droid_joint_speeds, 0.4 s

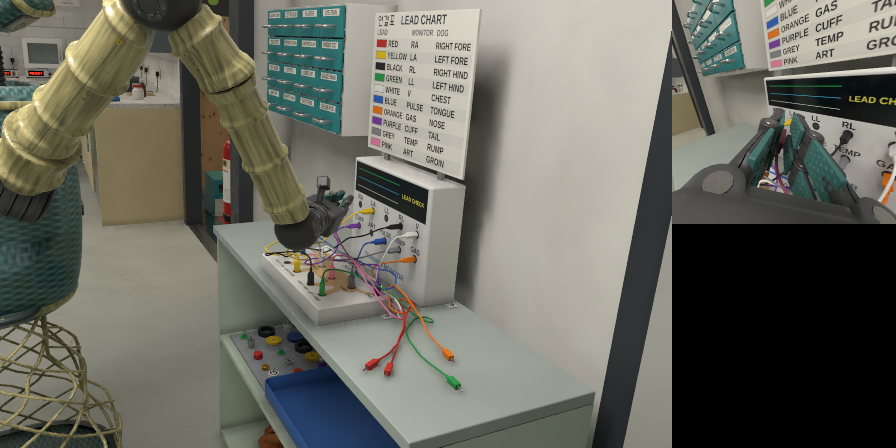R joints 154 39 -15 124 99 -60 33, 707 -347 978, 77 64 -2, 59 -72 -37, 11. Torso joints 496. Base. Camera 55 -1498 1328, 47 84 -29, 88 -48 4

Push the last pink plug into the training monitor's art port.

[-0.22, -0.12, 0.37, 0.26, 1.26, 0.12, -0.16, 1.00, 0.001, 0.000, 0.000, 0.000]
